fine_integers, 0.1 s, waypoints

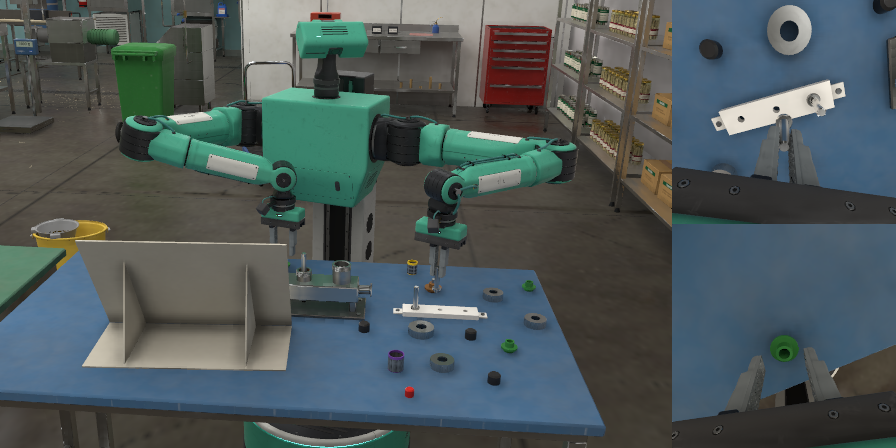R 310 -17 895, 0 0 -100, 0 -100 0, 42. L 416 433 953, 1 0 -100, -17 -99 0, 11. Base. Camera 1953 748 1634, -88 -33 -34, -36 93 2
30991,-1684,89465,-31394,-4,-34,4208,41616,43347,95266,31283,-2715,83,1079,0,0,0

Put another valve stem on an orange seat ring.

31053,-1747,89497,-31427,6,14,4208,42976,37173,99394,31310,-2706,141,0,60,34,4
